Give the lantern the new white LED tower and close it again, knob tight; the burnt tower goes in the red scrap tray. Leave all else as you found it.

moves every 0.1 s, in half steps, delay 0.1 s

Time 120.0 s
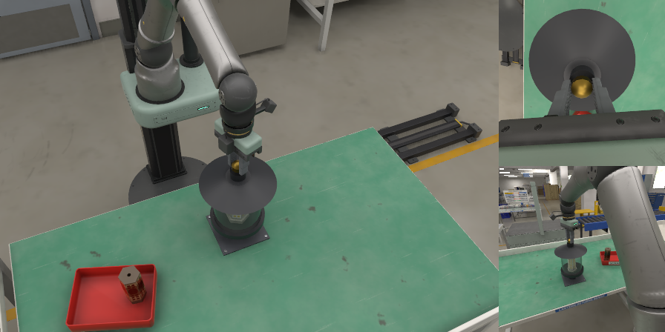C549 R494705423500600500560500420029e454626502

R500502500500600500500
R500502500500600500500
R500502500500602500500
R500502500500600500500e510502504
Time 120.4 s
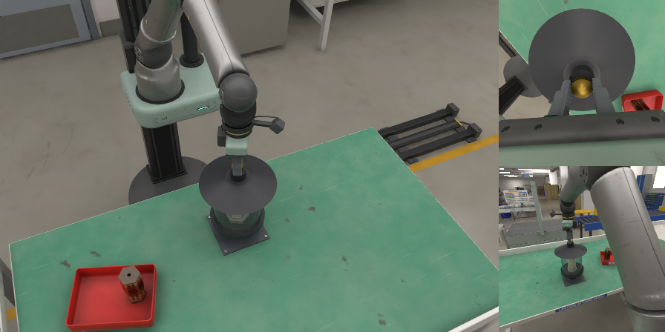C549 R494705423500600500486500401029e458627504

R500500500500586500500
R500500500500572500500
R500500500500560500500
R500500500500552500500
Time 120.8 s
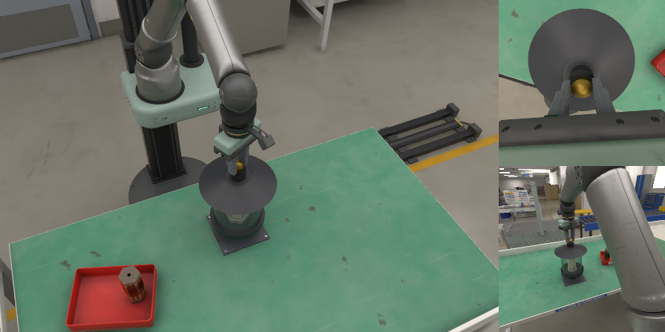C549 R494705423500600500431500427029e461627505

R500500500500542500500
R500500500500532500500
R500500500500520500500
hold
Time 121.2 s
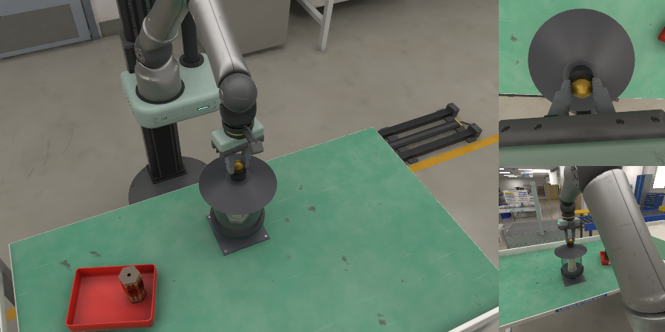C549 R494705423500600500414500449029e462628506

hold
R500500500500500500522
hold
hold
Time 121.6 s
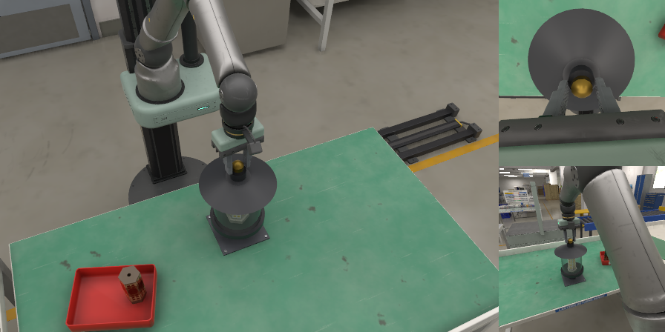C549 R494705423500600500413500451050e462628506

hold
R500496500
R500476502
R498452504498498498512
R490436518488494492500
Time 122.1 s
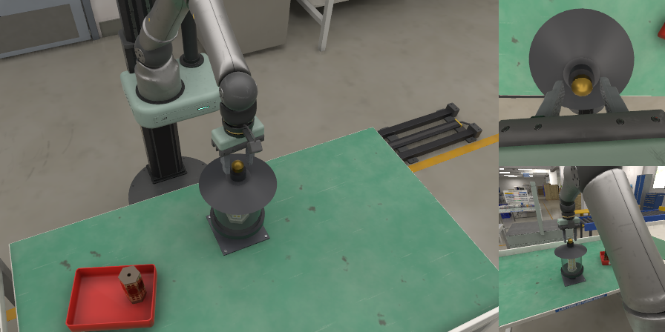C549 R494703423500600500413500451050e462627506

R483434532478488487511
R479438541476486485500
R481450540476486483506
R483460532480488488500
